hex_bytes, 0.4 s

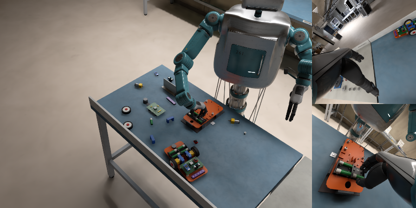R 242 1306 1259, 3 100 2, 93 -3 36, 29, tips 16 25 124, 24 69 125, 6 69 125. L 651 1062 1059, 0 100 0, 39 0 92, 96, tips 15 12 123, 21 -106 124, 4 -106 125. Base. Camera 1389, 0 69 72, 100 0 0

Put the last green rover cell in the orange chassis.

8367857D68017EBAB3B32800800800800800800800800800800800800800800800000800800800800800800800800800800800800
